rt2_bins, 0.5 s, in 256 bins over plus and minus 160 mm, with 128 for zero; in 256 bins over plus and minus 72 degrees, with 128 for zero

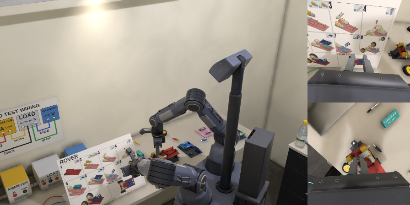R 412 -46 107, 0 0 -100, 60 -80 0, 8. L 415 230 169, 70 -32 -64, -41 -91 1, 23. Base. Camera -422 1185 1232, 50 -72 -47, -83 -56 -1

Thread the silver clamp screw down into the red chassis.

0 128 129 128 128 127 86 218 128 128 128 128 128 128 203 128 128 128
